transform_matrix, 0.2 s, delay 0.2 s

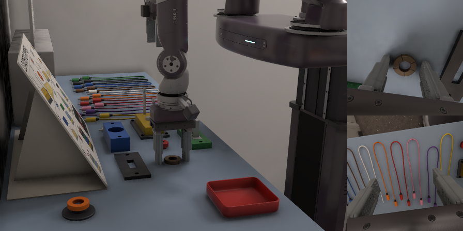R 234 -413 1059, 0 0 -100, 0 100 0, 94. L 348 92 863, -1 0 -100, 100 -5 -1, 54. Base. Camera 671 1015 1264, -32 -90 -29, -94 33 1
right matrix: -1.000 0.000 -0.002 0.234 0.000 1.000 0.001 -0.413 0.002 0.001 -1.000 1.059; gripper: 0.094
left matrix: 0.046 0.999 -0.008 0.348 0.999 -0.046 0.002 0.092 0.002 -0.008 -1.000 0.863; gripper: 0.054
base: 0.000 0.000 0.000

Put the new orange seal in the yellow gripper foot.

right matrix: -1.000 0.000 -0.001 0.235 0.000 1.000 0.000 -0.413 0.001 0.000 -1.000 1.059
left matrix: 0.046 0.999 -0.007 0.349 0.999 -0.046 0.002 0.092 0.002 -0.008 -1.000 0.873; gripper: 0.055
